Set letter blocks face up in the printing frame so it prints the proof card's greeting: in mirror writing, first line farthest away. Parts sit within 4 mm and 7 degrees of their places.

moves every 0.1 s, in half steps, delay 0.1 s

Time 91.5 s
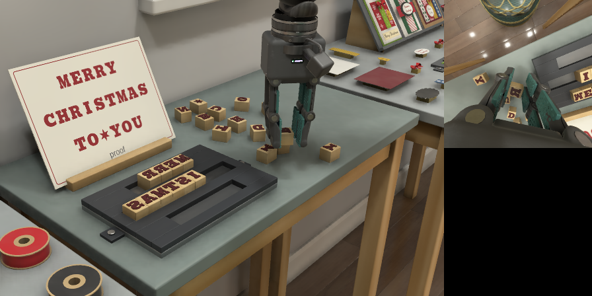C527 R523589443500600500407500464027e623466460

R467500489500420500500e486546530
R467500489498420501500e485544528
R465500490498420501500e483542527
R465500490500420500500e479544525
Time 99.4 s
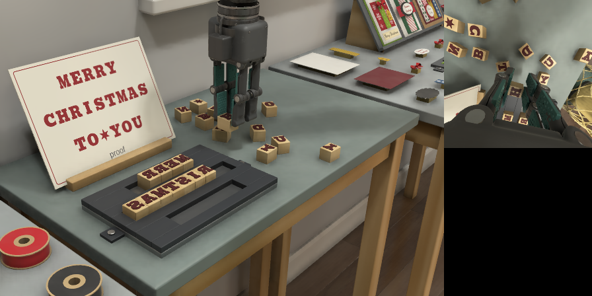C527 R506589458500600501572500431027e619498479

R483506418497496500500
R487506438497496500500
R491506461
R495506478
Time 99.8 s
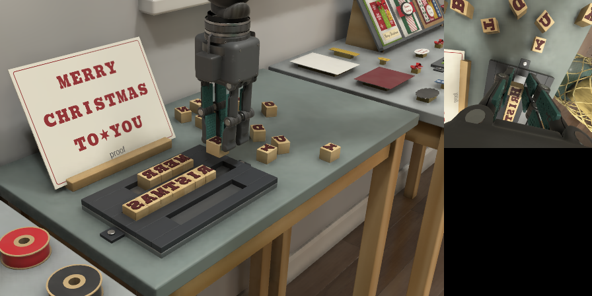C527 R503591441500600500574500433027e612497476

hold
hold
R500500500
hold
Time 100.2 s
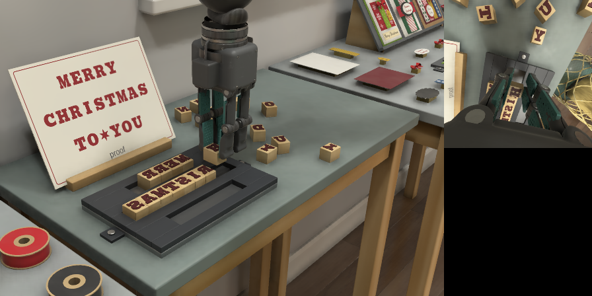C527 R502591440500600500574500433027e611497476

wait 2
R502508499
R502518499e497512505
R499524498e495516507
R499522498e495512504
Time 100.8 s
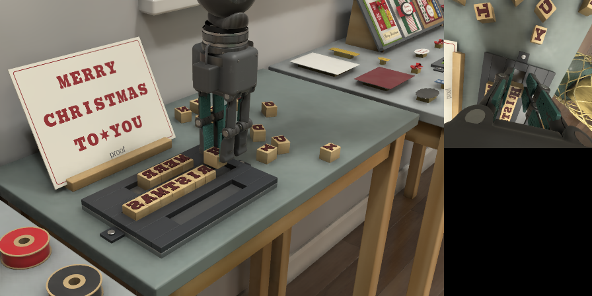C527 R502594440500600500574500433027e610499477

R497520497e494510502
R497516497500500500510
R499510498500500500507
hold
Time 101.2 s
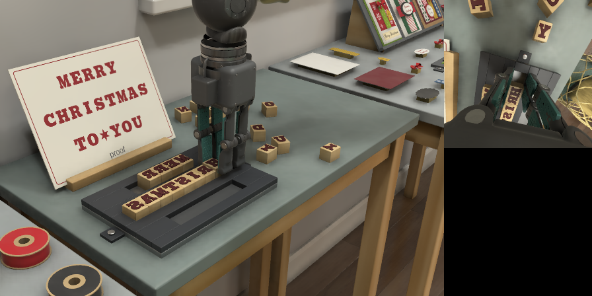C527 R502598439500600500574500433037e609500477

hold
R500500500
hold
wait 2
R500480500
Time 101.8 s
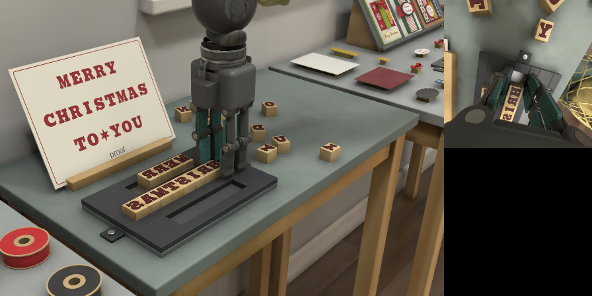C527 R502598439500600500574500433034e609500477

R500464503500500500497
R500466516500498500500e513490500
R500482537e519504507
R500492568500496500500e523514512
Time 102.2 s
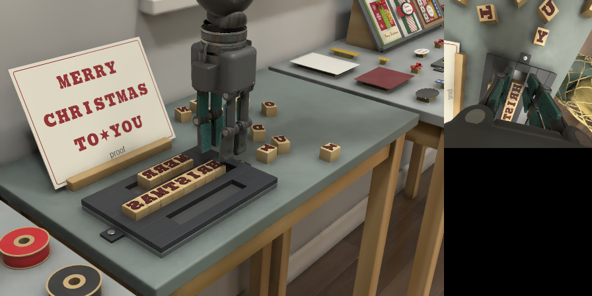C527 R502592445500600500575500434031e612498477

R500496591500494500500e528518515
R500498609500494500500e528524518
R499500621501494502500e527526517
R500500625501492502500e523526515
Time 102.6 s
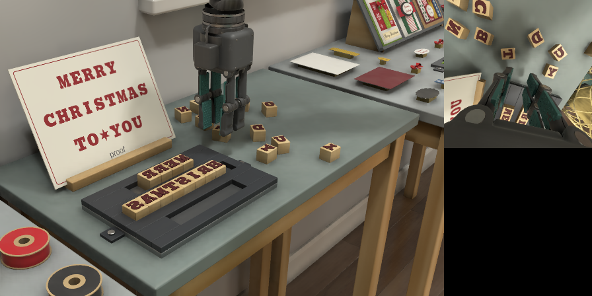C527 R502591470500600500578500438031e618503481

R502500624502492499500e516528513
R500502615502494499500e506526510
R499502602503494500500e502522509
R500502578
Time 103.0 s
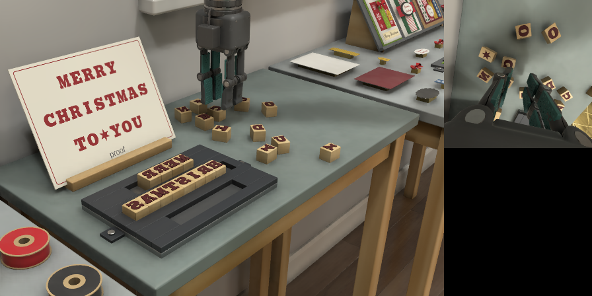C527 R502591494500600500581500442031e620510483

R501500551501498502500
R499500524
hold
hold
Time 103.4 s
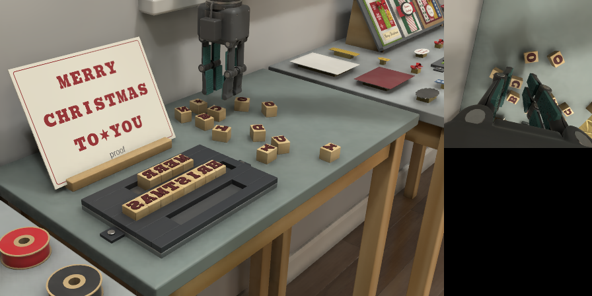C527 R503592499500600500581500442031e620511484

hold
hold
R500518500500498500500
R501536502500496500500
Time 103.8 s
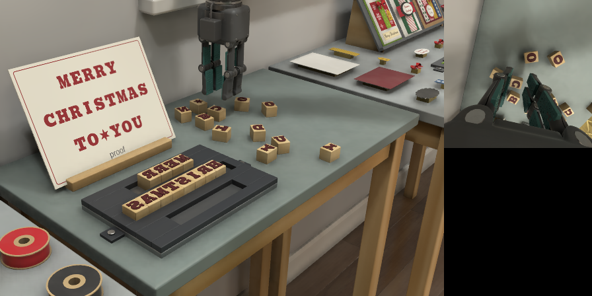C527 R503594499500600500582500443031e620511484

R501540502e497522505
R500530500e497520505
R499514498e497510503
Re497502500
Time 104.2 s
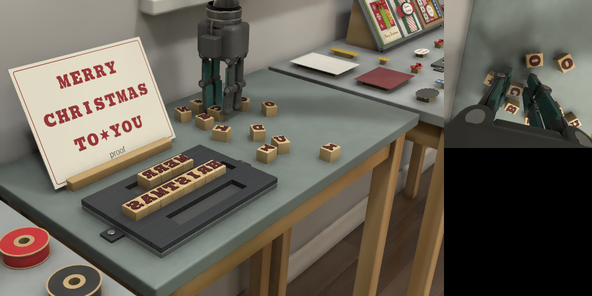C527 R503600499500600500582500443031e619515485

R500500500
R500500500500500500469
hold
hold
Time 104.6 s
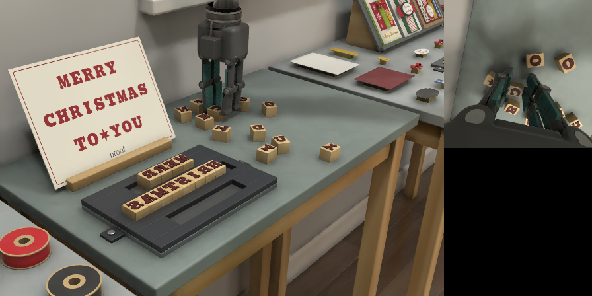C527 R503600499500600500582500443027e619515485

hold
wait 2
R500482500
R500464497
R501456483e506476495
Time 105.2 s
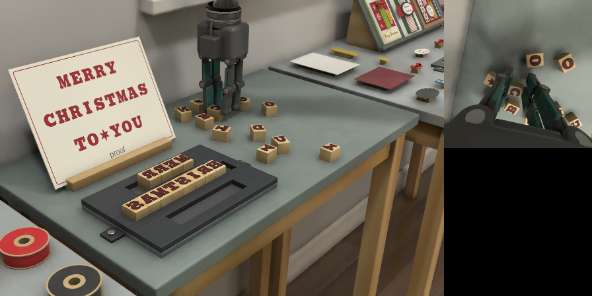C527 R503597499500600500582500443027e620513484

R501458467500502500500e506476495
R504470442500504500500e508474494
R506482420499506498500e506472492
R507492405499506498500e501474492
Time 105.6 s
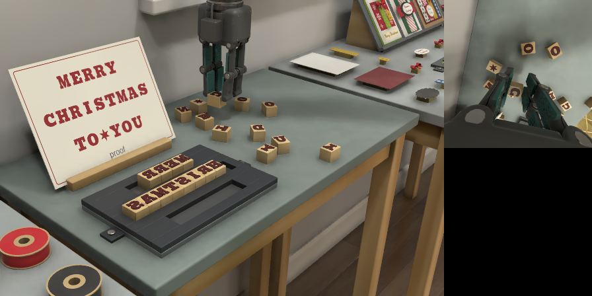C527 R503589487500600500581500441027e621507482

R506498396500508500500e498476491
R508500391500508500500e494476490
R508500391499508498500e488476489
R506502398499506498500e485480489
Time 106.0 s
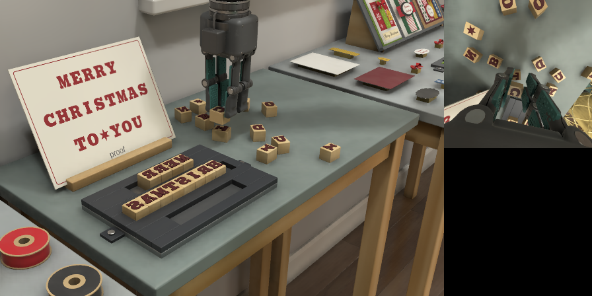C527 R505589467500600501578501437027e620501480

R505502407499506498500e483482489
R505504422497506500500e484486490
R502506441e486490493
R500508463498502501500e489498496
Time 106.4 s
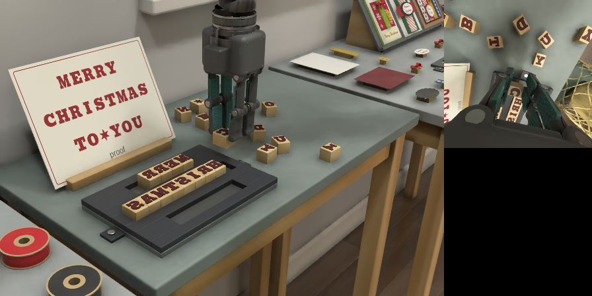C527 R506590446500600500575500434027e617497478

R500506482e493500498
R501502492e497502500
hold
R500500500
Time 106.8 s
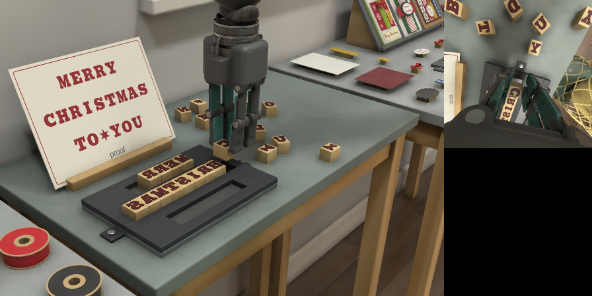C527 R506591444500600500574500433027e616497478

hold
hold
R499510498
R499518498
R500522500
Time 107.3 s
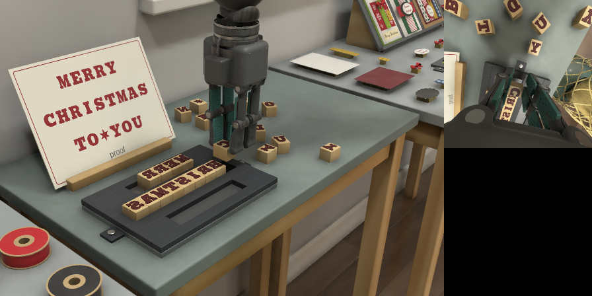C527 R506593444500600500575500433027e615498478

R500520500
R500520500
R500518500
hold
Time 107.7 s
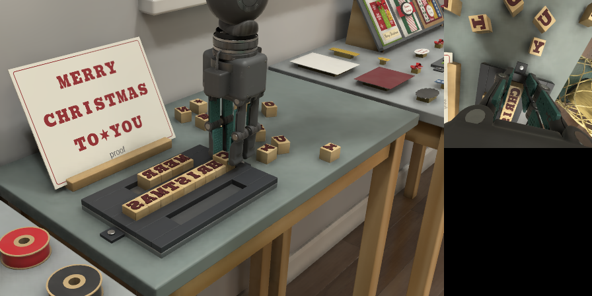C527 R506598444500600500575500433027e614500478

hold
hold
R499500498500500500510
R499500498500500500507e498506501
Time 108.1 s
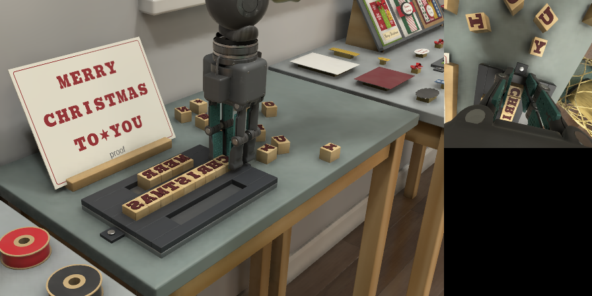C527 R506598444500600500575500433027e614500478

Re498506501
hold
hold
hold
R500482500
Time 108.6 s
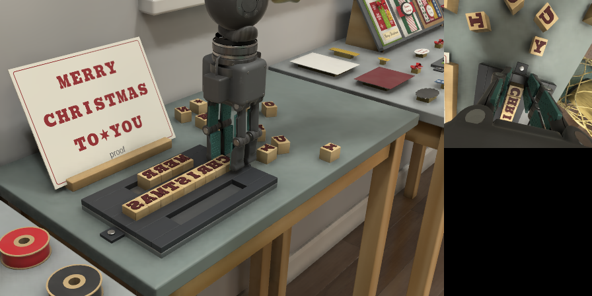C527 R506598444500600500575500433034e614500479

R503464500500502500505
R511466507502506499500e517484499
R523482518502512499500
R535492533500520500500
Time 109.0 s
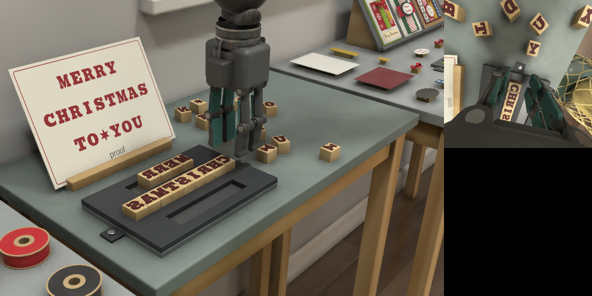C527 R509592447500600501570501428039e618497478

R550494541500528500500e559492508
R561498548500534500500e571496511
R565502555499538498500e575494508
R563500554499536498500e569492505
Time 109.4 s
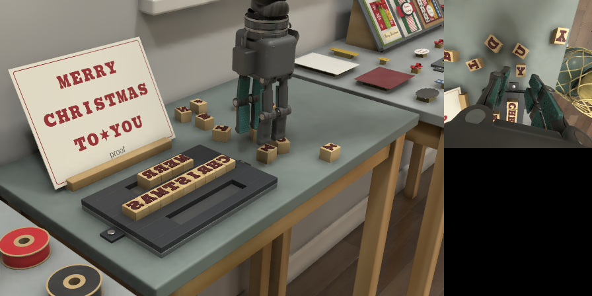C527 R523591458500600500549500413039e633495480

R554500546500530500500e559494502
R541502533502524499500e545496501
R526502522502516499500
R513500513500508500500
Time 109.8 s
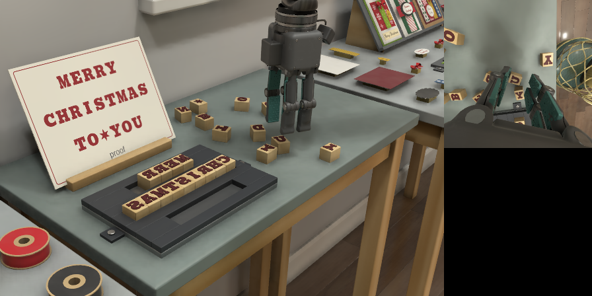C527 R531592464500600500534500406039e643495480

hold
R500500500
hold
hold
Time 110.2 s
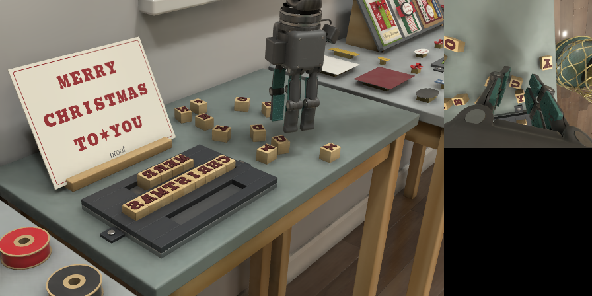C527 R531592465499600500534500406039e644495480

hold
R500518500
R501536502500498500500
R501540502
R500530500e494518508
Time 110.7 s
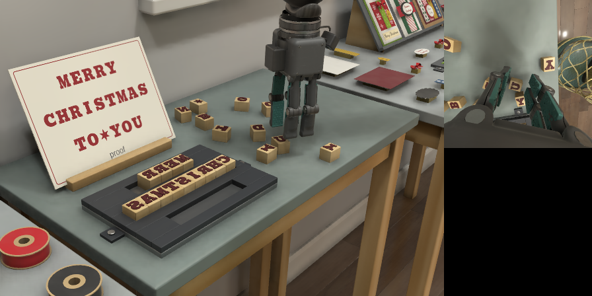C527 R531598465499600500535500406039e643497481

R499516498
R500504500
hold
R500498500500500500461
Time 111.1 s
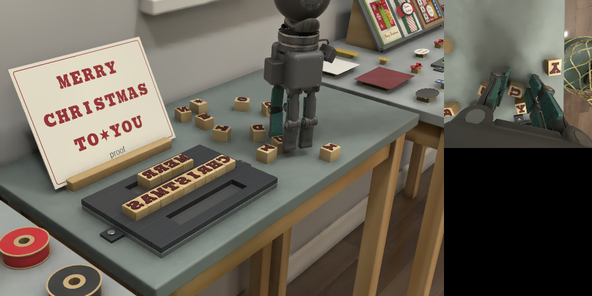C527 R531600465499600500535500406039e642498482

R500500500
hold
hold
hold
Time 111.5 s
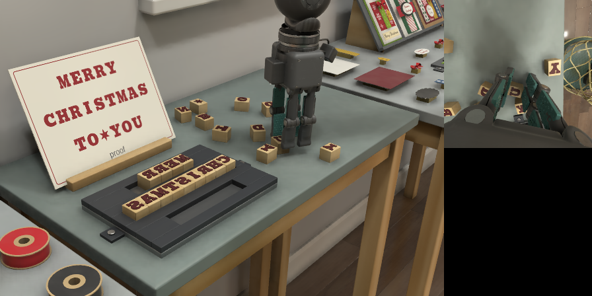C527 R531600465499600500535500406027e642498482

hold
R499482498
R497466497
R491456486502496499500e498480491
R480458473502492499500
